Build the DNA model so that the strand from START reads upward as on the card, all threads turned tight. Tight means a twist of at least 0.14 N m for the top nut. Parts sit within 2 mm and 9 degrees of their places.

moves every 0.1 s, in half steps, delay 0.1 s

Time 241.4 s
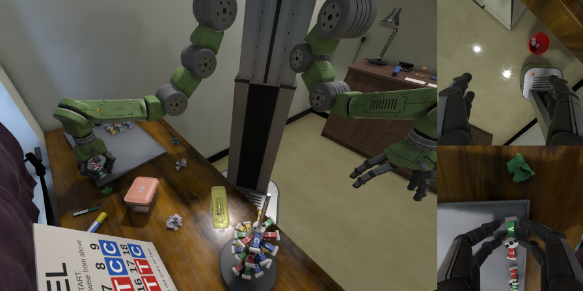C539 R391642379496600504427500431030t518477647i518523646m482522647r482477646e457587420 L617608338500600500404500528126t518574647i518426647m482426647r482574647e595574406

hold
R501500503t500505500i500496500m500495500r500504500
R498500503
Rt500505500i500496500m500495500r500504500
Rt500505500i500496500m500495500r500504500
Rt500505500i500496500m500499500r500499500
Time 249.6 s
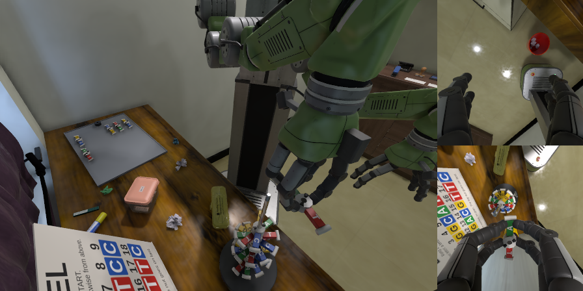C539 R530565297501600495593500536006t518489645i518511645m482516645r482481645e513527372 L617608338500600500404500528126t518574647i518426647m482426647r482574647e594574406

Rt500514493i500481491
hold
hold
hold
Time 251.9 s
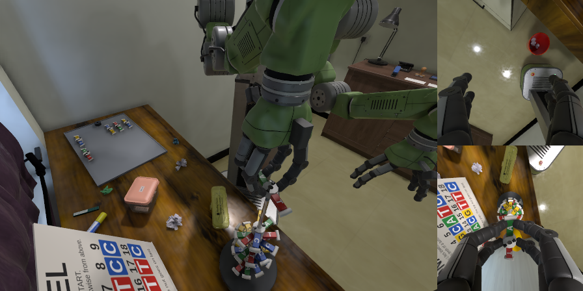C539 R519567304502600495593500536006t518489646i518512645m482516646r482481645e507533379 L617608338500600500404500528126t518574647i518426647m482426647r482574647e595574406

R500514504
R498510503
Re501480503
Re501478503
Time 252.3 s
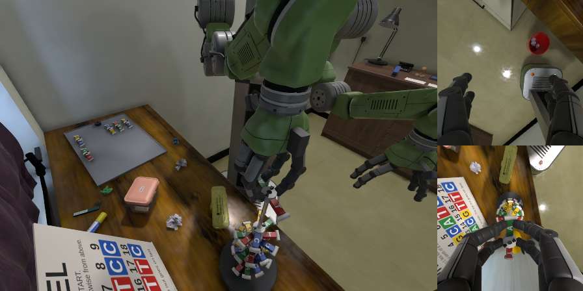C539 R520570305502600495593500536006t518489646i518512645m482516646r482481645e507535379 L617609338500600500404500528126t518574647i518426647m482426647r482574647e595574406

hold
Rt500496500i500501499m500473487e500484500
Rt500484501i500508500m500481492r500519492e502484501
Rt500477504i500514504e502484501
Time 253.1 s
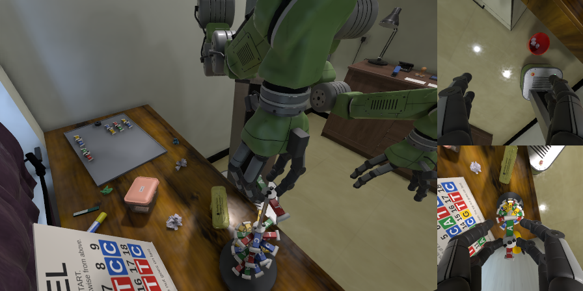C539 R520570305502600495593500536045t518464649i518525649m482516646r482481645e507535379 L617609338500600500404500528126t518574647i518426647m482426647r482574647e595574406

R498498503t500491498i500515500
Ri500515499
hold
hold
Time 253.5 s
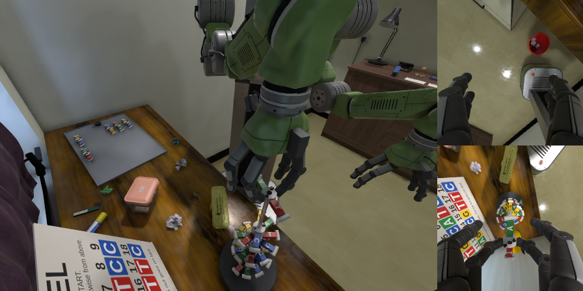C539 R520570305502600495593500536084t518445647i518545650m482517646r482481646e507535379 L617609338500600500404500528126t518574647i518426647m482426647r482574647e595574406

hold
R498506503
R498516503498500499500
R498530503492500498500e494528517
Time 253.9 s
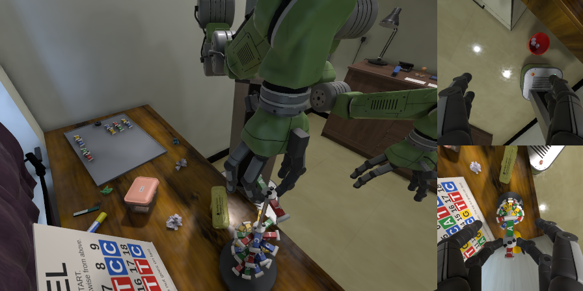C539 R520571305502600495593500536090t518445647i518551649m482517646r482481646e506535379 L617608338500600500404500528126t518574647i518426647m482426647r482574647e595574406

R497542505485500493500
R497558505479500492500
R497566505477500491500
R499566506477500491500
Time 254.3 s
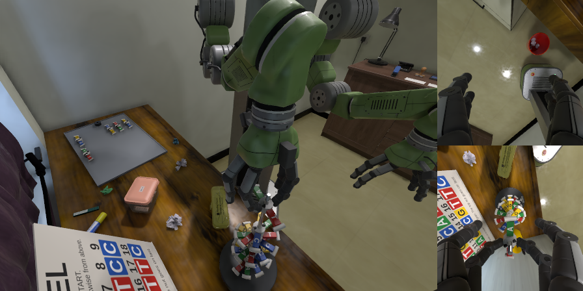C539 R520580305505599485593500536090t518445647i518551649m482517646r482481645e505546385 L618609338500600500404500528126t518574647i518426647m482426647r482574647e595574406

R497560505479500492500
R497550505483502494500
R498536503487502495500
R498522503497500498500
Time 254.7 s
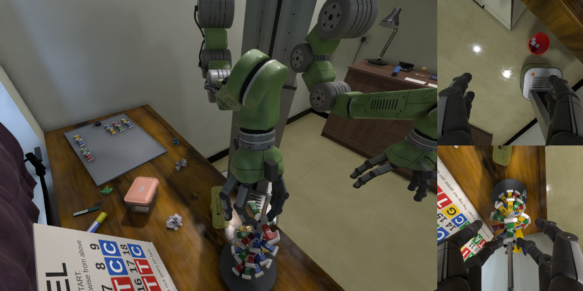C539 R520593305511595471594500535090t518445647i518551649m482517646r482481645e503563393 L617608338500600500404500528126t518574647i518426647m482426647r482574647e595574406

R499512502508500502500
R499504502
hold
hold
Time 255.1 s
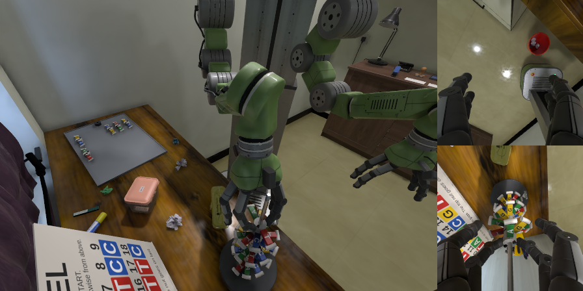C539 R520596305511596472594500535090t518445647i518551649m482517646r482481645e503564393 L617609338500600500404500528126t518574647i518426647m482426647r482574647e595574406

hold
Rt500498500i500513498m500508500r500491500
Rm500506499r500492500
Rt500498500m500506498r500492499
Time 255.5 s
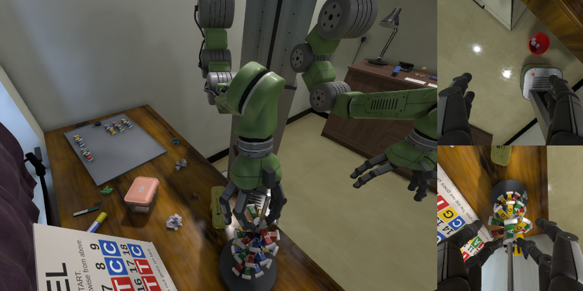C539 R520596305511596472594500535093t518444647i518554649m482517646r482480645e503564393 L617608338500600500404500528126t518574647i518426647m482426647r482574647e595574406

Rm500509500r500495500
Rm500505501r500499501
Rm500503502
hold
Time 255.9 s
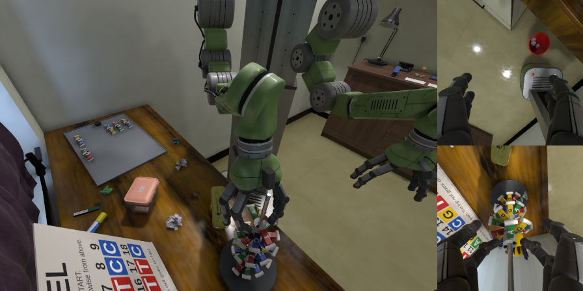C539 R519596305510596473594500535105t518443647i518564647m482527645r482472645e503564393 L617609338500600500404500528126t518574647i518426647m482426647r482574647e595574406

Rm500499501
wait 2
R498486503502500501500t500512500i500496499m500496500r500504500
R497472505503500502500t500518500i500490500
R496460511503500502500t500517500i500489500
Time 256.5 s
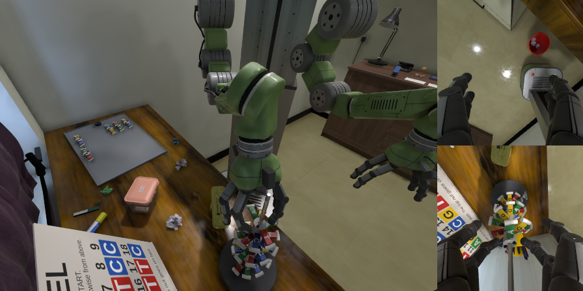C539 R519595305510596473594500535101t518445647i518563647m482526647r482474646e503563393 L617609338500600500404500528126t518574647i518426647m482426647r482574647e595574406

R493456519506500501500t500512500i500489500m500499500
R483458525506504501500t500512500i500489500
R472464527503510502500t500512500i500489500
R462476533503516502500t500512500i500489500
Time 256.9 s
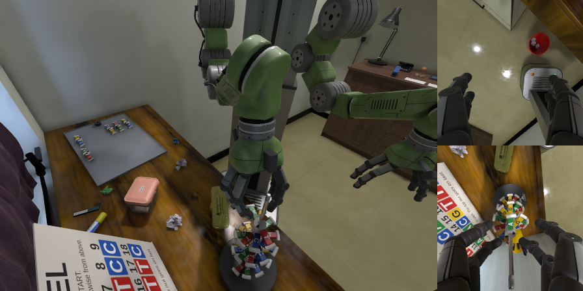C539 R518587308509597476594500534068t518465647i518549647m482523646r482477646e503558393 L618609338500600500404500528126t518574647i518426647m482426647r482574647e595574406

R452482537504520500500t500506500i500489500
R443490541504524500500t500504500i500488500
R434496544504528500500i500488500
R426502549506532501500i500488500
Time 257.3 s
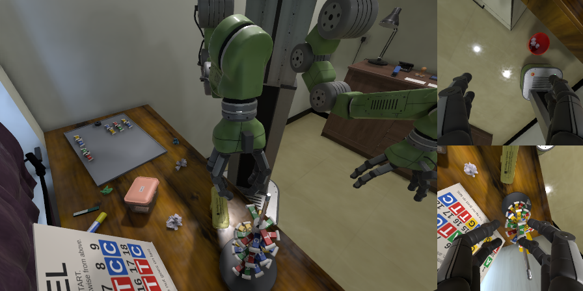C539 R510583314506597477597500523045t518476647i518538647m482523646r482477646e499558398 L617609338500600500404500528126t518574647i518426647m482426647r482574647e595574406

R421506553506536501500t500503499i500497499m500496499r500504500
R415512556504540500500t500500499i500494500m500500501r500500501
R410516560504542500500t500499500m500501501
R407520566504544500500m500502500
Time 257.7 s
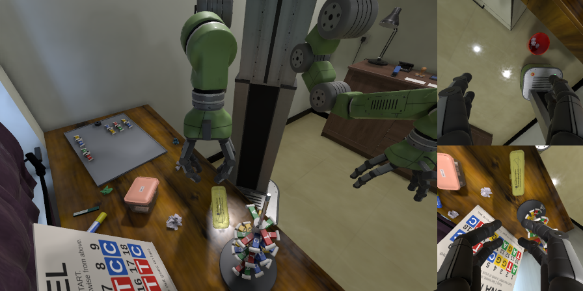C539 R492584325499598479600500495032t518479646i518527647m482521646r482479646e494560406 L617609338500600500404500528126t518574647i518426647m482426647r482574647e595574406

R403524568504546500500r500499500
R400526573505550499500
R399526575505550499500
R396528580507552500500
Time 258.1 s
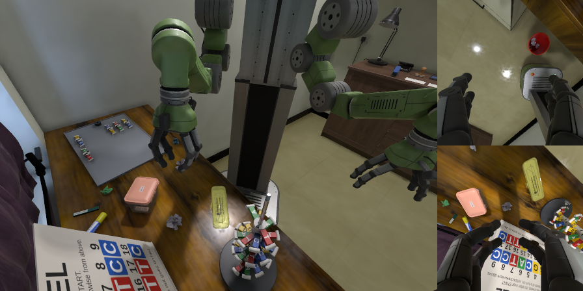C539 R471588339494598483593499463030t518477647i518523647m482523646r482477647e489565416 L617608338500600500404500528126t518574647i518426647m482426647r482574647e595574406

R399530584507554500500
R399530587507554497500
R400530589507554497500
R400530594505554496500
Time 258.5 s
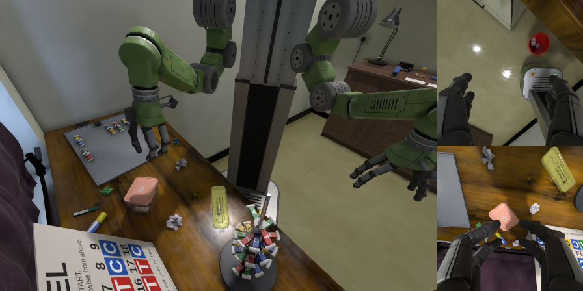C539 R450594356491599489572499431030t518477647i518523647m482523646r482477647e485568424 L617608338500600500404500528126t518574647i518426647m482426647r482574647e595574406

R401532595505554496500
R403530596505554496500
R406532598505554496500
R408534599505554496500
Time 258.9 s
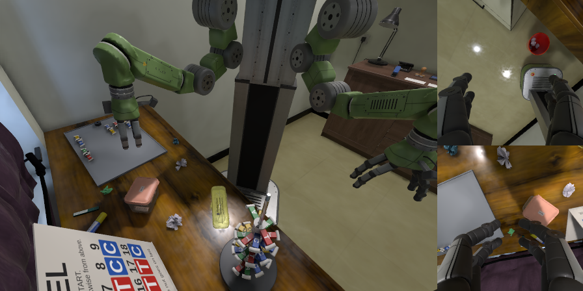C539 R429601375492600495540499408030t518477647i518523647m482523646r482477647e481571430 L617608338500600500404500528126t518574647i518426647m482426647r482574647e595574406

R412534601502552497500
R413536602502550497500
R415538603502550497500
R417540604501548498500
